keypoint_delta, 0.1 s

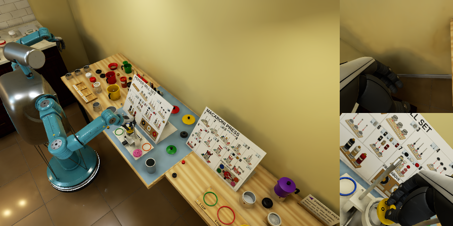R -258 1061 822, 0 100 0, 77 0 64, 5, tips 16 36 124, 24 56 126, 7 57 125. L -919 983 1608, 0 100 1, -6 1 -100, 28, tips 15 -25 125, 24 -69 126, 6 -68 126. Base. Camera 1199, 0 75 67, 100 0 0

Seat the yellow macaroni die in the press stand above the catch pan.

R501506500504500503496500497t501510497i499496499m500494497 L500500500499500495500500504t500499500i500500500m500500500
